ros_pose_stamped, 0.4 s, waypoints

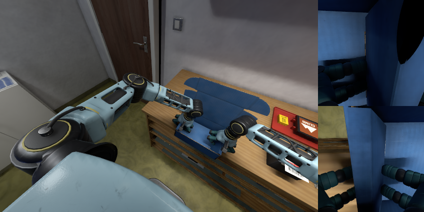R 483 -102 834, 0 5 -100, 1 100 5, 27, tips 18 -22 107, 19 21 108, -19 22 108, -19 -22 107. L 487 123 814, 1 21 -98, 0 98 21, 10, tips 19 14 107, 19 -12 105, -19 -12 106, -19 13 107. Base. Camera 117 42 1425, 54 36 -76, 56 -83 0
right_pose: {position: {x: 0.4831, y: -0.1022, z: 0.8342}, orientation: {x: -0.007, y: -1.000, z: -0.027, w: 0.001}}
right_gripper: {position: 0.0275}
right_thumb: {thumb_x: 0.0185, thumb_y: -0.0223, thumb_z: 0.1075}
right_index: {index_x: 0.0186, index_y: 0.0214, index_z: 0.1078}
right_middle: {middle_x: -0.0186, middle_y: 0.0219, middle_z: 0.1080}
right_ring: {ring_x: -0.0186, ring_y: -0.0217, ring_z: 0.1072}
left_pose: {position: {x: 0.4867, y: 0.1229, z: 0.8139}, orientation: {x: 0.003, y: 0.994, z: 0.105, w: 0.003}}
left_gripper: {position: 0.0097}
left_thumb: {thumb_x: 0.0186, thumb_y: 0.0139, thumb_z: 0.1070}
left_index: {index_x: 0.0186, index_y: -0.0120, index_z: 0.1054}
left_middle: {middle_x: -0.0186, middle_y: -0.0123, middle_z: 0.1056}
left_ring: {ring_x: -0.0186, ring_y: 0.0130, ring_z: 0.1070}
base: {forward: 0.0000, left: 0.0000, turn_left: 0.000}

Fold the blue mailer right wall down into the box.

right_pose: {position: {x: 0.4828, y: -0.1053, z: 0.8328}, orientation: {x: -0.008, y: -0.996, z: -0.089, w: 0.003}}
right_gripper: {position: 0.0092}
right_thumb: {thumb_x: 0.0185, thumb_y: -0.0191, thumb_z: 0.1065}
right_index: {index_x: 0.0186, index_y: 0.0160, index_z: 0.1054}
right_middle: {middle_x: -0.0186, middle_y: 0.0163, middle_z: 0.1057}
right_ring: {ring_x: -0.0186, ring_y: -0.0158, ring_z: 0.1049}
left_pose: {position: {x: 0.4862, y: 0.1249, z: 0.8095}, orientation: {x: 0.006, y: 0.994, z: 0.108, w: 0.001}}
left_gripper: {position: 0.0090}
left_thumb: {thumb_x: 0.0186, thumb_y: 0.0137, thumb_z: 0.1068}
left_index: {index_x: 0.0186, index_y: -0.0120, index_z: 0.1064}
left_middle: {middle_x: -0.0186, middle_y: -0.0113, middle_z: 0.1057}
left_ring: {ring_x: -0.0186, ring_y: 0.0102, ring_z: 0.1053}
base: {forward: -0.0001, left: 0.0000, turn_left: 0.000}
